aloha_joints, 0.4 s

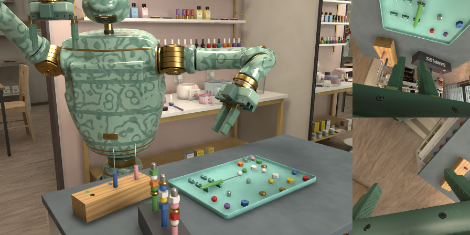R joints 144 23 -93 95 -93 125 -149, 403 -74 389, 0 0 -100, 0 100 0, 110. L joints 118 87 -106 102 134 -71 -20, 501 408 172, 40 -47 -79, 75 66 -1, 21. Torso joints 262. Base. Camera 1378 374 410, -97 -9 -23, -9 100 -1
[2.060, 1.518, -1.850, 1.786, 2.343, -1.243, -0.349, 0.19, 2.505, 0.406, -1.615, 1.659, -1.627, 2.184, -2.605, 1.00, 0.262, 0.000, 0.000, 0.000]

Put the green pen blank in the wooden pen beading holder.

[1.867, 1.494, -1.925, 1.758, 2.279, -0.957, -0.578, 0.19, 2.506, 0.406, -1.616, 1.659, -1.627, 2.185, -2.606, 1.00, 0.262, 0.000, 0.000, 0.000]
